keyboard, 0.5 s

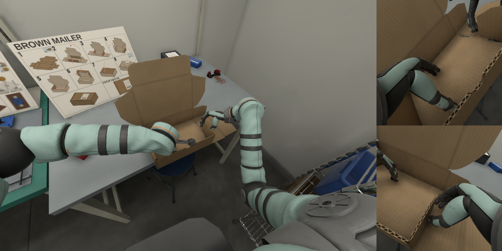R 110 468 374, -41 87 -27, -49 4 87, 28, tips 12 18 104, 18 59 106, 3 59 105. L -25 477 293, 18 98 -1, 24 -5 -97, 77, tips 13 6 104, 18 -84 105, 3 -83 105. Base. Head -22 40. Camera 1296, 6 77 63, 100 -7 0

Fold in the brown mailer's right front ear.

R> a34 f3 s55 k2 l7 x2 thumb 0 2 0 L> z2 middle 0 -1 0
